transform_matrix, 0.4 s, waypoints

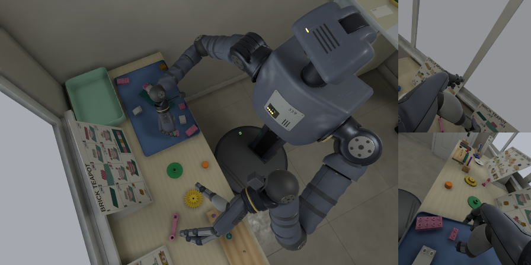R 372 -321 67, -12 7 -99, 50 86 0, 25, tips 15 19 124, 15 74 125, 6 44 74, -10 40 66, -21 39 60. L 552 50 542, 46 -75 -48, -84 -54 4, 96, tips 15 12 123, 21 -106 124, 4 -106 125, -13 -107 122, -28 -104 102. Base. Camera 558 85 1160, -23 -27 -93, -76 65 0
right matrix: -0.856 0.503 -0.116 0.372 0.498 0.864 0.072 -0.321 0.137 0.004 -0.991 0.067; gripper: 0.025; thumb: 0.015 0.019 0.124; index: 0.015 0.074 0.125; middle: 0.006 0.044 0.074; ring: -0.010 0.040 0.066; little: -0.021 0.039 0.060
left matrix: 0.287 -0.840 0.460 0.552 -0.385 -0.541 -0.748 0.050 0.877 0.037 -0.479 0.542; gripper: 0.096; thumb: 0.015 0.012 0.123; index: 0.021 -0.106 0.124; middle: 0.004 -0.106 0.125; ring: -0.013 -0.107 0.122; little: -0.028 -0.104 0.102
base: 0.000 0.000 0.000

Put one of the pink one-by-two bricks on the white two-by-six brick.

right matrix: -0.852 0.510 -0.119 0.366 0.505 0.860 0.073 -0.316 0.139 0.003 -0.990 0.033; thumb: 0.014 0.019 0.124; middle: 0.006 0.044 0.073; ring: -0.010 0.041 0.065
base: 0.000 0.000 -0.001
